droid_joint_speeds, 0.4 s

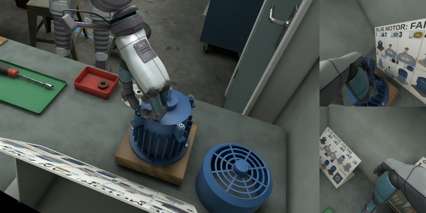R joints 84 37 -61 116 47 -97 64, 682 -70 364, 0 0 -100, 100 0 0, 119, tips 21 -14 152, 30 130 154, 6 130 155. L joints 104 52 -108 105 48 -84 113, 720 325 185, 2 0 -100, -64 -77 -2, 2, tips 25 -42 133, 27 -75 135, 8 -54 92. Torso joints 538. Base. Camera 1102 328 621, -68 6 -73, -4 99 12

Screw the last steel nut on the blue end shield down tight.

[0.00, 0.00, 0.00, 0.01, 0.00, -0.01, 0.01, 0.00, 0.000, 0.000, 0.000, 0.000, 0.000, 0.000, 0.000, 0.000, 0.000, -0.12, -0.36, 0.15, -0.45, 0.50, -0.76, 1.05, 0.98, 0.000, 0.000, 0.000, 0.000, 0.000, 0.000, 0.000, 0.000, 0.000, 0.000, 0.000, 0.000, 0.000]
